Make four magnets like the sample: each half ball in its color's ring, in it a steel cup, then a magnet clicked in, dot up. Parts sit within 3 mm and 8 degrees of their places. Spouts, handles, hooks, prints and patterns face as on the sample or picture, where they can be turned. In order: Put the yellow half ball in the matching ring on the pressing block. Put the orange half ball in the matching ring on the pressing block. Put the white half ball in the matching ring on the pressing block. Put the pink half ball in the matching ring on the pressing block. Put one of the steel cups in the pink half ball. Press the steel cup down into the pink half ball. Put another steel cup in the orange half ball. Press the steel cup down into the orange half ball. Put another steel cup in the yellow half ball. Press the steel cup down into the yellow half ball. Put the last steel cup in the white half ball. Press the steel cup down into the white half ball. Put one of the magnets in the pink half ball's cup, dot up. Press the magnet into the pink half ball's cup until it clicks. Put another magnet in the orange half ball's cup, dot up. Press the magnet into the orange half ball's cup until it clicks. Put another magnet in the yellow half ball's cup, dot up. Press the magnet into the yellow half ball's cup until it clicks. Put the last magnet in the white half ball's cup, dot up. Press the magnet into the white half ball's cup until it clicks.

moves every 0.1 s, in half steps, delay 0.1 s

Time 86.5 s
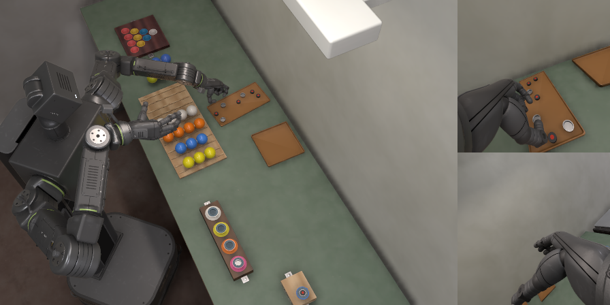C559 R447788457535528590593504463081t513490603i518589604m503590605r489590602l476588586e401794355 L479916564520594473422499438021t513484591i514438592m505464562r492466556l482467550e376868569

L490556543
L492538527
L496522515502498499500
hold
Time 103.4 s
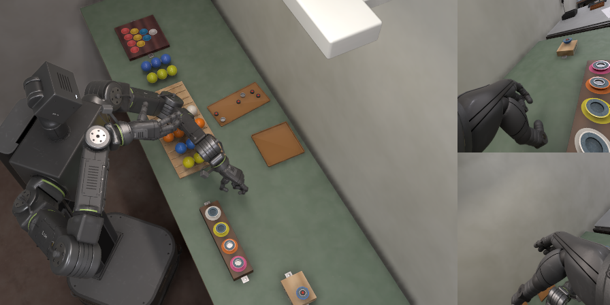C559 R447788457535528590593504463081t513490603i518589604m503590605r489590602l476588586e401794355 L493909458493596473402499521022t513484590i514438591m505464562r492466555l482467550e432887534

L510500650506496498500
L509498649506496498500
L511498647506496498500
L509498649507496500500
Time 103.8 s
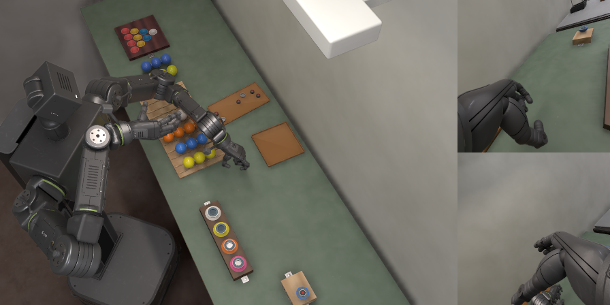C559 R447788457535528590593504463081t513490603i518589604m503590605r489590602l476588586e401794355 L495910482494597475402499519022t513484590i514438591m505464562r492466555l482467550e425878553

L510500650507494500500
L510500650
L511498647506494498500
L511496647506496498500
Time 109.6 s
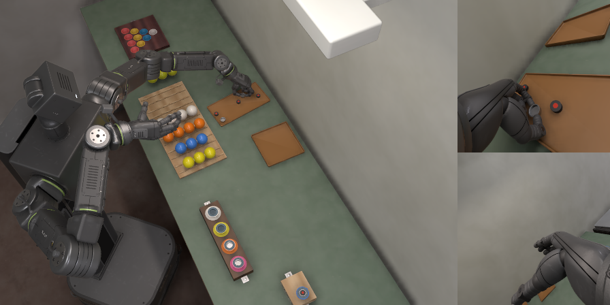C559 R447788457535528590593504463081t513490603i518589604m503590605r489590602l476588586e401794355 L502934581498599486400499509009t515476590i515447592m505463557r492466551l482466546e414866567

L497486499e500486507
L497466499
L497442499
L496410498500502500500
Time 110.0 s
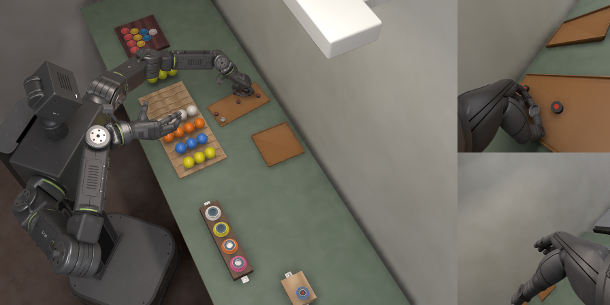C559 R447788457535528590593504463081t513490603i518589604m503590605r489590602l476588586e401794355 L502933581498599486400499509010t514476590i515447592m505463556r492466550l482466545e414865568

L495386489500504500500
L492382460500508500500
L489396423500508500500
L482430389500510500500
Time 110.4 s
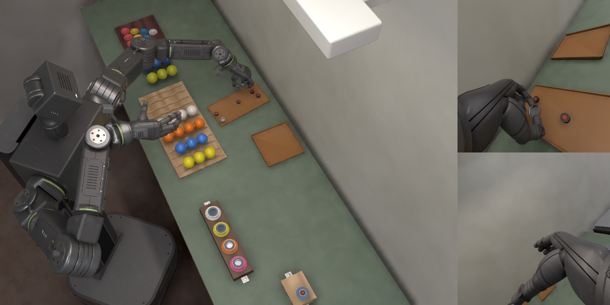C559 R447788457535528590593504463081t513490603i518589604m503590605r489590602l476588586e401794355 L502917580498599486401500510010t514476590i515447592m505463556r492466550l482466545e410855574

L479460366500510500500
L476484354500512500500
L476494347497512499500e498488504
L475498345497512499500e511484502
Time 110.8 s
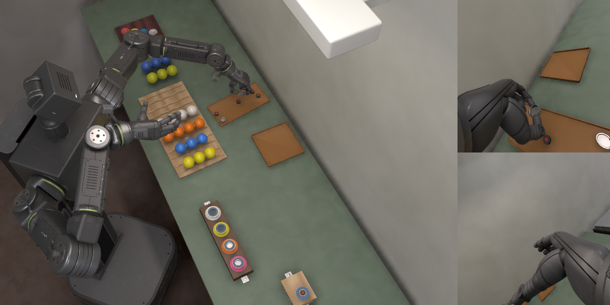C559 R447788457535528590593504463081t513490603i518589604m503590605r489590602l476588586e401794355 L500909561497599487401499516010t514476590i515447592m505463556r492466550l482466545e405851576

L475500345497512499500e524478500
L475500345498512501500
L476500347497514499500
L477500363497512499500
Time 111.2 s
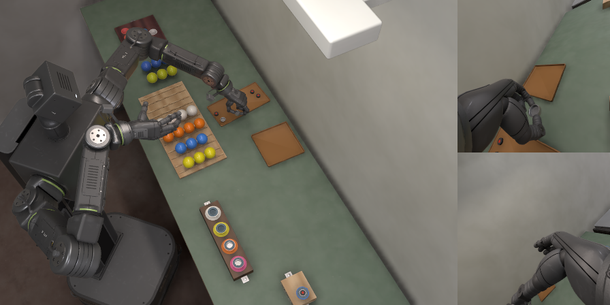C559 R447788457535528590593504463081t513490603i518589604m503590605r489590602l476588586e401794355 L497909537496599487402499522010t514476590i515447592m505463556r492466550l482466545e408848576

L479500384497510499500
L481500404500508500500e553474486
L481500401500508500500
L479500384500510500500
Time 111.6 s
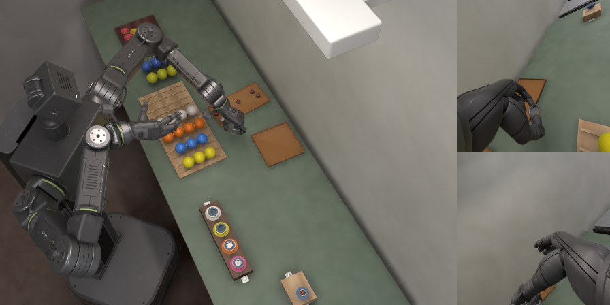C559 R447788457535528590593504463081t513490603i518589604m503590605r489590602l476588586e401794355 L494909517495599487404499528010t514476590i515447592m505463556r492466550l482466545e418842574

L478498360497512499500
L478498346497514499500
L478496343499516498500
L478496343500516500500
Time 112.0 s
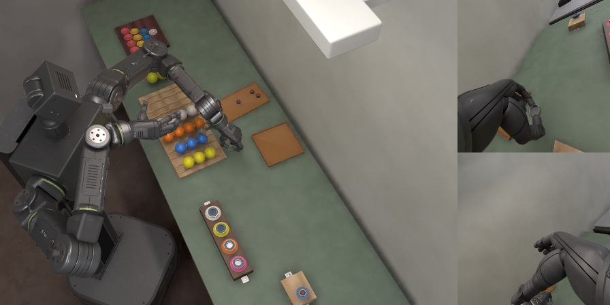C559 R447788457535528590593504463081t513490603i518589604m503590605r489590602l476588586e401794355 L491910498495599487406499533010t514476590i515447592m505463556r492466550l482466545e421860568

L477496344500514500500
L477498344500512500500
L475498345499512498500e556562387
L475498345499512498500e562540388
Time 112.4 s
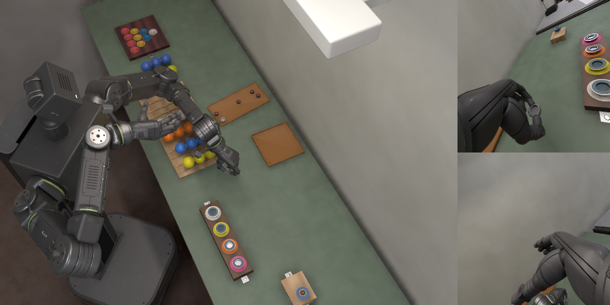C559 R447788457535528590593504463081t513490603i518589604m503590605r489590602l476588586e401794355 L488910473493599488408499540010t514476590i515447592m505463556r492466550l482466545e429876551

L476498347499512498500e571514394
L476500347499510498500e572500393
L477510356499510498500e558502393
L479524369499508498500
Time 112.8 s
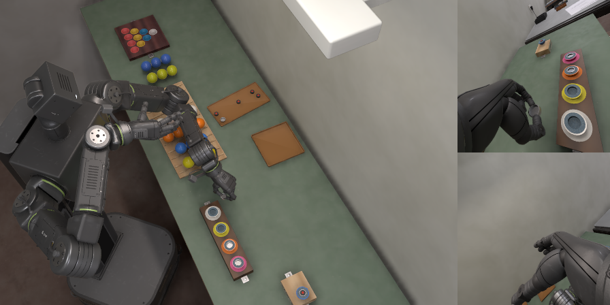C559 R447788457535528590593504463081t513490603i518589604m503590605r489590602l476588586e401794355 L484910448493599488411499546010t514476590i515447592m505463556r492466550l482466545e439881534

L483542400500506500500
L488560436498506501500
L493566468
L495560489
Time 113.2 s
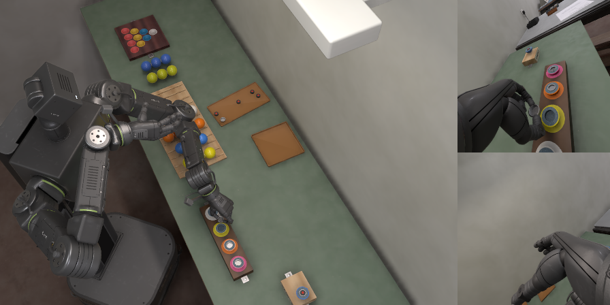C559 R447788457535528590593504463081t513490603i518589604m503590605r489590602l476588586e401794355 L482915430493599489413499549010t514476590i515447592m505463556r492466550l482466545e444884519

L496542498
L497524499t501499500l500500499
hold
hold
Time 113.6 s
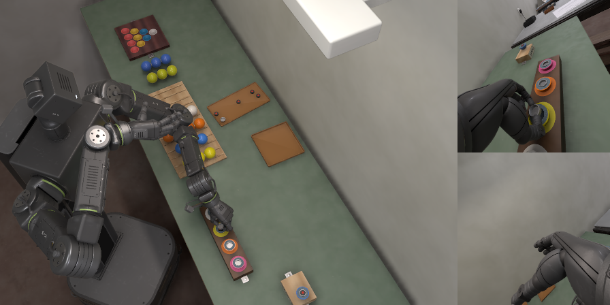C559 R447788457535528590593504463081t513490603i518589604m503590605r489590602l476588586e401794355 L481923429492599488414499550010t514476590i515447592m505463556r492466550l482466545e441886518

hold
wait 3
L499498503
hold
hold
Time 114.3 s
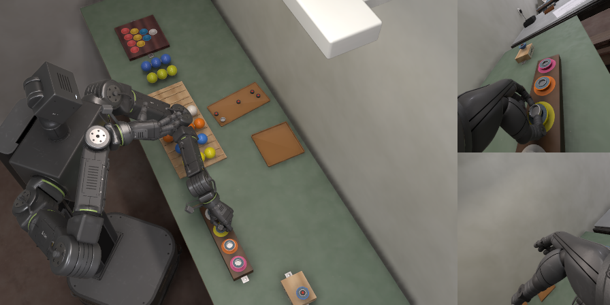C559 R447788457535528590593504463081t513490603i518589604m503590605r489590602l476588586e401794355 L481924429492599488414499550010t515477591i515447592m505463556r492465550l482466545e441886518

hold
L499502503
L499506503
L499508503
L498508501
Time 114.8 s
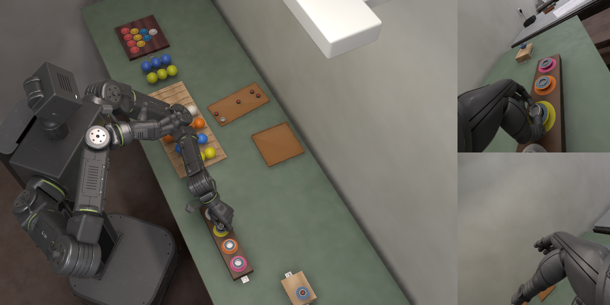C559 R447788457535528590593504463081t513490603i518589604m503590605r489590602l476588586e401794355 L482924429492599488414499550010t515477591i515447592m505463556r492465550l482466545e441886518

hold
hold
hold
Lt499498499i500504498
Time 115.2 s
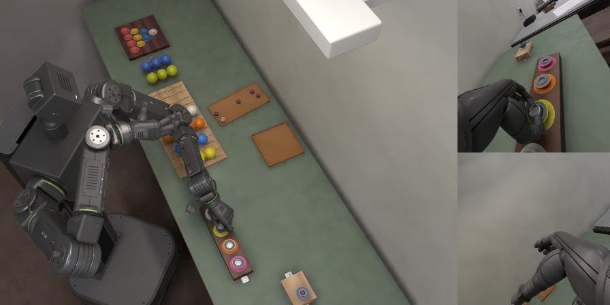C559 R447788457535528590593504463081t513490603i518589604m503590605r489590602l476588586e401794355 L482925429492599488414499550010t515477591i515447592m505463556r492465550l482466545e441886518

hold
hold
hold
hold
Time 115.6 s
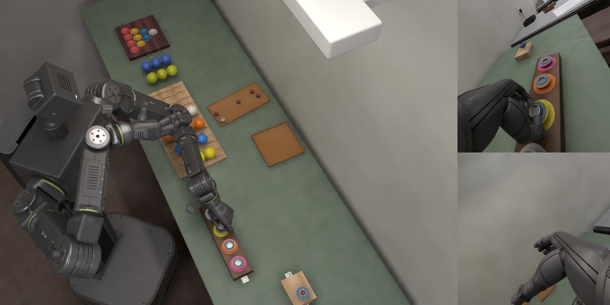C559 R447788457535528590593504463081t513490603i518589604m503590605r489590602l476588586e401794355 L482925429492599488414499550010t515477591i515447592m505463556r492465550l482466545e441886518

hold
hold
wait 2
Li501503499
Lt500499500i500501500
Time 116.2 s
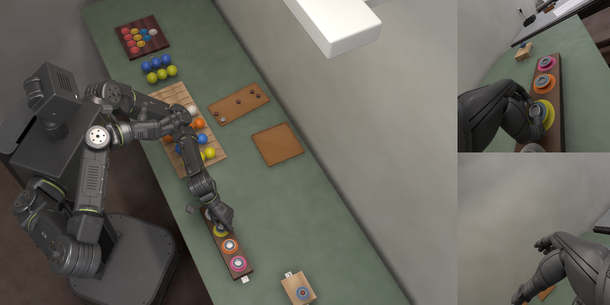C559 R447788457535528590593504463081t513490603i518589604m503590605r489590602l476588586e401794355 L482925429492599488414499550010t515477591i515447592m505463556r492465550l482466545e441886518

Lt500501500i500499500
Lt500502500i500499500
Lt500502500i500498500
Lt500503500i500498500
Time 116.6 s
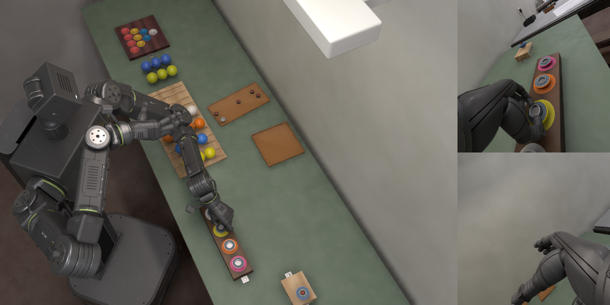C559 R447788457535528590593504463081t513490603i518589604m503590605r489590602l476588586e401794355 L482925429492599488414499550012t515478591i515446592m505463556r492465550l482466545e441886518

Lt499503500i499497500
Li499496499m500500502r500500502l500500501
Lt500500499m500501504r500500503l500502502
Lm500501504l500501503
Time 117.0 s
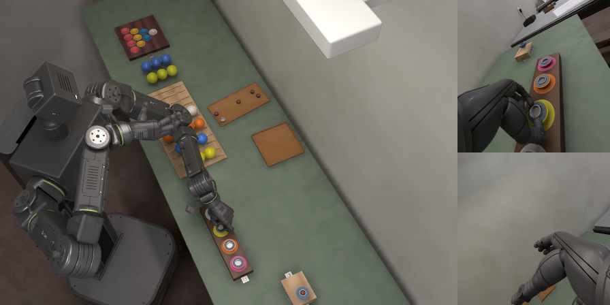C559 R447788457535528590593504463081t513490603i518589604m503590605r489590602l476588586e401794355 L482925429492599488414499550017t514481591i514443592m505463556r492466550l482466545e441886518

Lm500500504r500500503l500500501
L497490499t500499500l500500501
L497482499m500500502l500500501
L498482501r500500502
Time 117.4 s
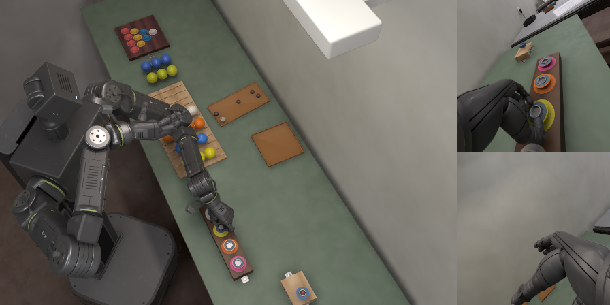C559 R447788457535528590593504463081t513490603i518589604m503590605r489590602l476588586e401794355 L482925429492599488414499550017t514481590i514441591m505463561r492466554l482466547e441886518

L498488501l501500503
hold
hold
hold
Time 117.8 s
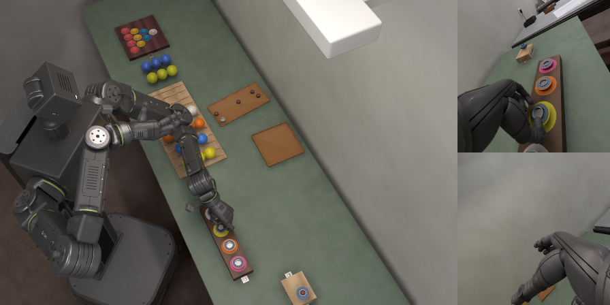C559 R447788457535528590593504463081t513490603i518589604m503590605r489590602l476588586e401794355 L482923429492599488413499550016t514480591i514441591m505464562r492466555l482467550e441886518

L497498502
L493498504t500498500i500502500
Lt500492500i501508500
Lt500494500i501505500
Lt500497499i500502499m500500499r500500499l500500499
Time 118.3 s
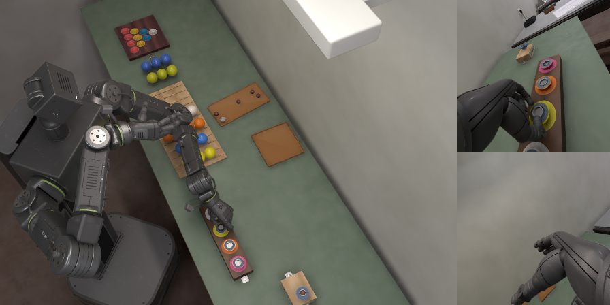C559 R447788457535528590593504463081t513490603i518589604m503590605r489590602l476588586e401794355 L481923430492599488414499550010t514476591i514445591m505464562r492466555l482467550e441886519

Lt500503500i500502500m500499500r500501500l500501500
Lt501500500i500504501m500500501
Lt500498500m500500501
Li500504500
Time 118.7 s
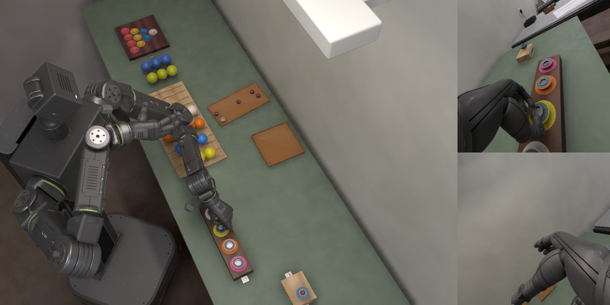C559 R447788457535528590593504463081t513490603i518589604m503590605r489590602l476588586e401794355 L481923430492599488414499550008t515475591i515448592m505463562r492467555l482468550e441886519

Lt500496500
hold
Li500501500
Lt500501499i500502499l500499500
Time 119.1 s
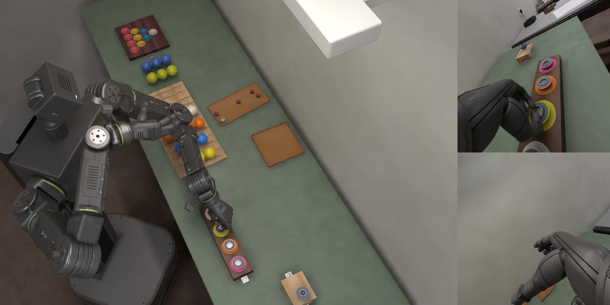C559 R447788457535528590593504463081t513490603i518589604m503590605r489590602l476588586e401794355 L481923430492599488414499550002t515471591i515451592m505463563r492467556l482468550e441886519

Lt500499498i501504498m500500498r500499498l500499498
Lt500501500i500501500m500500499r499500500l500499500
L498500501t500498499i500502499m500500499r500500499l500500499
L498504501t500499501i500498501m500500501r500500501l500500501
L498510501t500499500i500501500
L497512499t500499501i500499501
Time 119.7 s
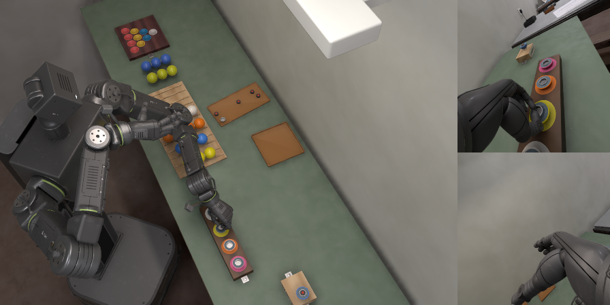C559 R447788457535528590593504463081t513490603i518589604m503590605r489590602l476588586e401794355 L481923430492599488414499550000t515470590i516452591m505464562r492466555l482467550e441886519

L497514499
L497514499
L497518499i500499501
L499522498
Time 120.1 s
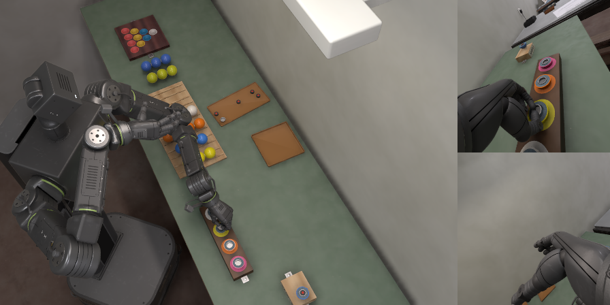C559 R447788457535528590593504463081t513490603i518589604m503590605r489590602l476588586e401794355 L481925430493599488414500550000t515469589i516452591m505464562r492466555l482467550e440886519

L499524498i499499501
L499520498t500501502i499498501
L499524498
Li499497502
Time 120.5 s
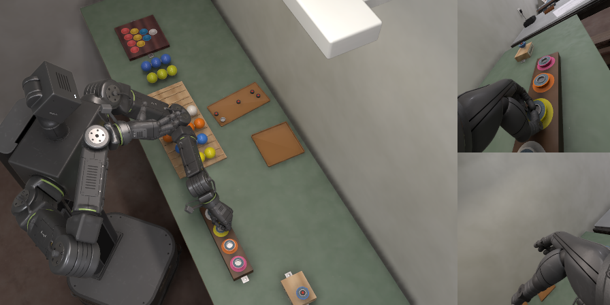C559 R446788457535528590593504463081t513490603i518589604m503590605r489590602l476588586e401794355 L481926430493599487414500550000t515469589i516453590m505464562r492466555l482467550e440887519

Lt500502502i499499501
Lt500499501i500501500m500500498r500500499l500500499
Lm500500497r500500497l500500498
L500522500503500501500i500501501
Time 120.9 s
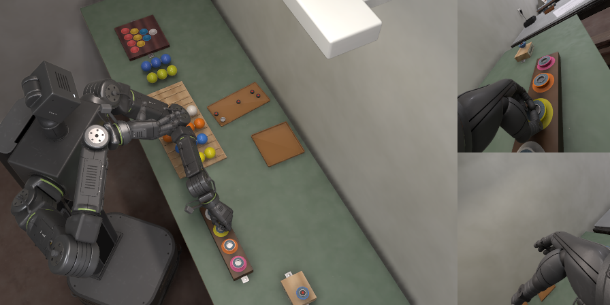C559 R446788457535528590593504463081t513490603i518589604m503590605r489590602l476588586e401794355 L481926429493599487414500550000t515469587i516454589m505463561r492466555l482467550e440887518

Lm500500497l501500498
Lm500500497r500500498l501500498
L498518501
L498502501
L498482501m500500499r500499498l500500498
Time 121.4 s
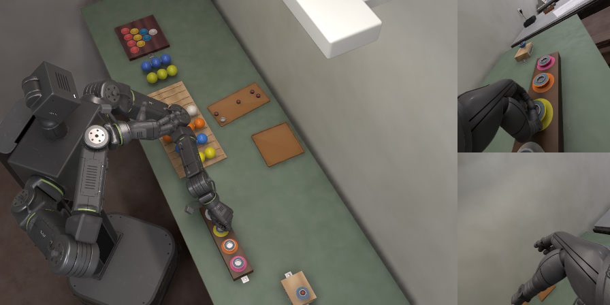C559 R446788457535528590593504463081t513490603i518589604m503590605r489590602l476588586e401794355 L481926429493599488414500550000t515468587i516455588m505463557r492466552l483467547e440887518

L498456501501498502500
L498430504500496500500t500499501i500501501l500499499e519480507
L495410528496488498500t500501502i499498502m500502504r500502503l500501503e517476525
L493408553493480497500e516466549
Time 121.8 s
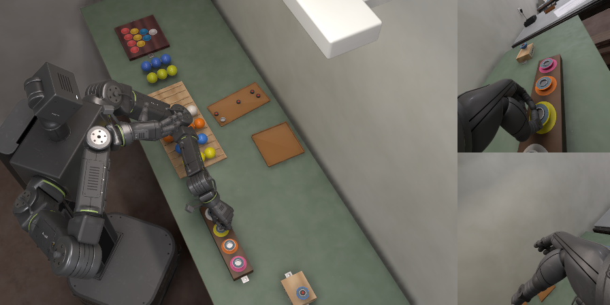C559 R448788457535528590593505463081t513490603i518589604m503590605r489590602l476588586e401794355 L482922429492599488413499549000t515468589i516455590m506463556r492465550l482467545e441886518

L494432552494482499500e511472548
L496462534496488501500i500499500m500500502r500500502e507480532
Lm500499501l500500501
L499496503l500500501
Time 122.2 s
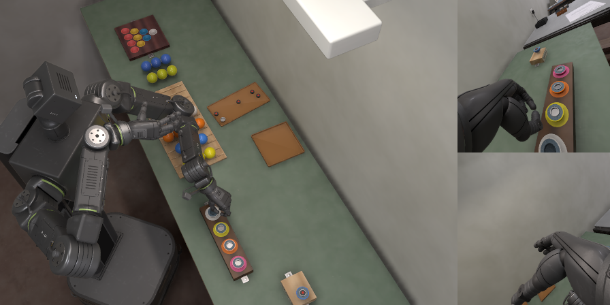C559 R447788457535528590593504463081t513490603i518589604m503590605r489590602l476588586e401794355 L481910436495599485409502541000t515469591i515453592m506465560r492467553l482468548e443882525

Lm500499501r500499501l500500501
hold
hold
L496498522497494499500m500499501r499500501
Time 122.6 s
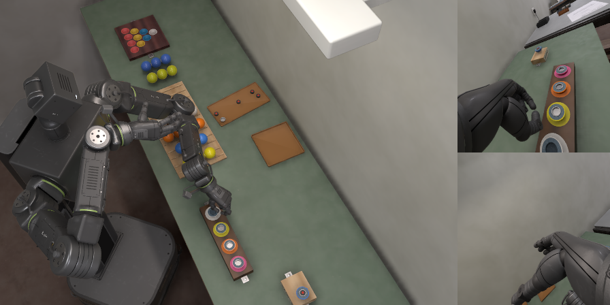C559 R447788457535528590593504463081t513490603i518589604m503590605r489590602l476588586e401794355 L481910437494599484409501541000t515469591i515452592m506464561r492467555l482468549e443881526

L496498544496488498500
L495496564494484499500l500500501
L495496574493480497500
L494498598492472498500
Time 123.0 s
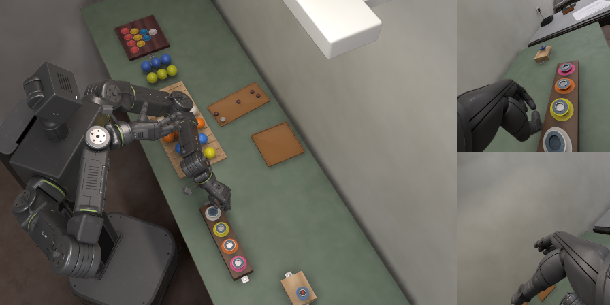C559 R447788457535528590593504463081t513490603i518589604m503590605r489590602l476588586e401794355 L481909442496598482407503536000t515469591i515452592m506463562r491467555l482468550e441881531

L494500623489464498500
L492502641486458497500
L491502647483454497500e433440623
L491502647483452497500
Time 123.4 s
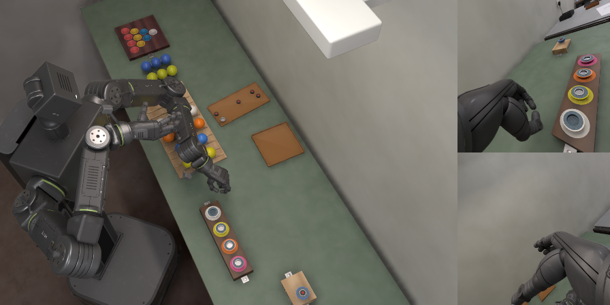C559 R447788457535528590593504463081t513490603i518589604m503590605r489590602l476588586e401794355 L481909459500597476402505519000t515469591i515452592m506463562r491467556l482468550e433878546

L491502644483450497500
L492500641486450497500
L491500639486450497500
L491500639486452497500
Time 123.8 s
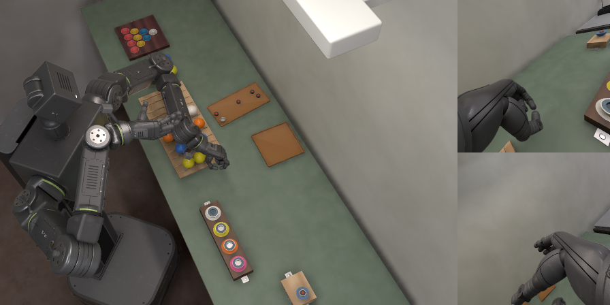C559 R447788457535528590593504463081t513490603i518589604m503590605r489590602l476588586e401794355 L480910482510594468401507491000t515469591i515452592m506463562r491467556l482468550e423865564

L491502639483452497500
L491502639483452497500e534298518
L489502638483452497500e545310491
L492500641484452498500
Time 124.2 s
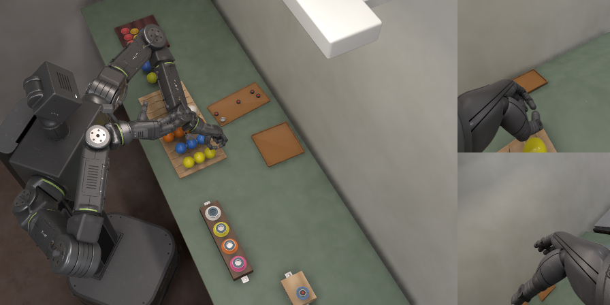C559 R447788457535528590593504463081t513490603i518589604m503590605r489590602l476588586e401794355 L479910505521591464407507464000t515469591i515452592m506463562r491467556l482468550e421838574

L492500648486452497500e509380484
L493502647488456496500e475426502
L492508641489458498500e442474522
L492522627491464497500e426518533
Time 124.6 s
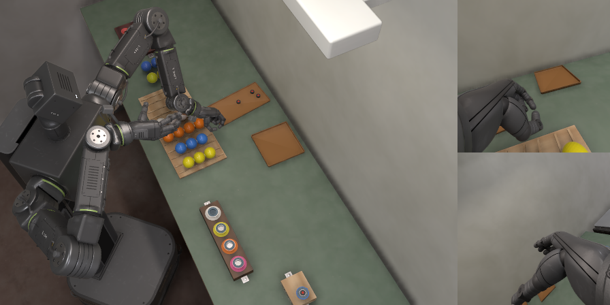C559 R447788457535528590593504463081t513490603i518589604m503590605r489590602l476588586e401794355 L478911527531587462418504442000t515469591i515452592m506463562r491467556l482468550e424816571

L491542605492468498500e430546536
L492558585492472498500e439566532
L493566565493478500500e455576523
Re499500498 L496568551496484501500e464576515
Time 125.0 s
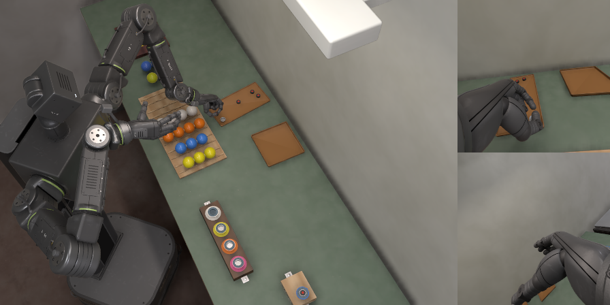C559 R447788457535528590593504463081t513490603i518589604m503590605r489590602l476588586e401794355 L477916546539585464431501428000t515469591i515452592m506463562r491467556l482468550e413820577

Re499500498 L497560538e475564510
L496546527e485548503
L496528515e490530500
hold
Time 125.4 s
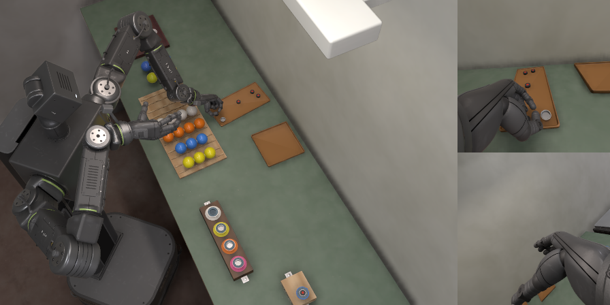C559 R447788457535528590593504463081t513490603i518589604m503590605r489590602l476588586e401794355 L477925553541584465436499424000t515469591i515452592m506463562r491467556l482468550e408830579

L497504502
hold
hold
hold
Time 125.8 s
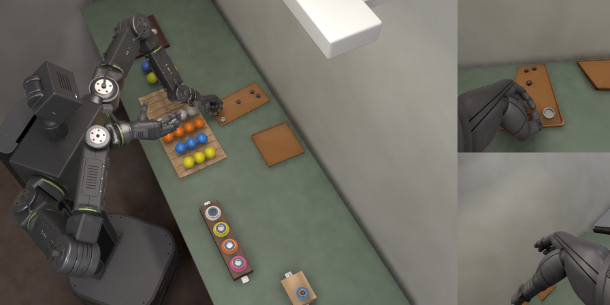C559 R447788457535528590593504463081t513490603i518589604m503590605r489590602l476588586e401794355 L477927554541584465436499423000t515469591i515452592m506463562r491467556l482468550e407832579

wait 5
L507500488502500503500
L516502482507500507500
L525506476512500514500
L528510474517500518500
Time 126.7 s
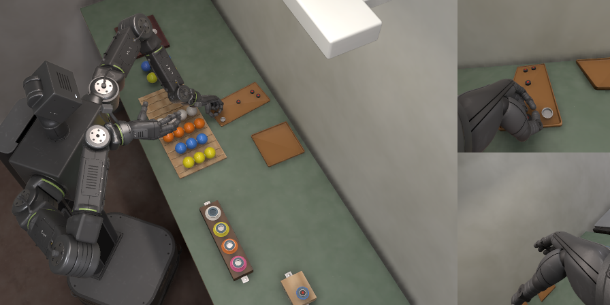C559 R447788457535528590593504463081t513490603i518589604m503590605r489590602l476588586e401794355 L478928553540585466436499423000t515469591i515452592m506463562r491467556l482468550e409833578

L521516478515500519500
L512522485513500515500
L503520491
L501514497
